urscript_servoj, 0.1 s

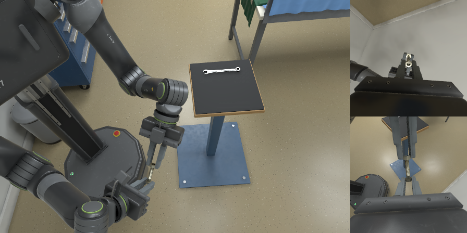R joints 34 -8 80 40 -102 100, 548 30 157, -6 70 -72, 97 20 11, 16. L joints 24 5 105 -131 101 137, 533 83 202, 21 -69 -70, 94 33 -3, 16. Torso joints 819. Camera 751 -19 824, -38 35 -86, 74 67 -5
servoj([0.5906, -0.1463, 1.3919, 0.7021, -1.7843, 1.7510]) # right
rq_move(219) # right
servoj([0.4172, 0.0912, 1.8384, -2.2914, 1.7548, 2.3836]) # left
rq_move(218) # left
set_torso([0.819])

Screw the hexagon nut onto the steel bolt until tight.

servoj([0.5908, -0.1478, 1.3926, 0.7035, -1.7850, 1.7514]) # right
rq_move(254) # right
servoj([0.4136, 0.0910, 1.8359, -2.2880, 1.7452, 2.1891]) # left
rq_move(254) # left
